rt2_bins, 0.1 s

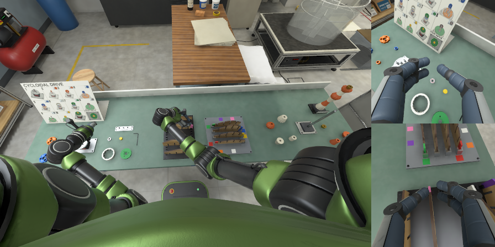R 529 -48 119, -8 -67 -73, -100 6 6, 13, tips 0 -16 146, 12 15 147, -12 14 146. L 458 507 255, 63 44 -64, 57 -82 0, 13, tips 0 15 145, 12 -14 146, -12 -14 146. Base. Camera 97 -2 921, 46 -3 -89, -6 -100 0

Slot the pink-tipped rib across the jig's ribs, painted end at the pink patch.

0 129 136 127 128 128 128 228 128 128 128 128 128 128 128 128 128 128 128 128 128 128 128 229 128 128 128 128 128 128 128 128 128 128 128 128
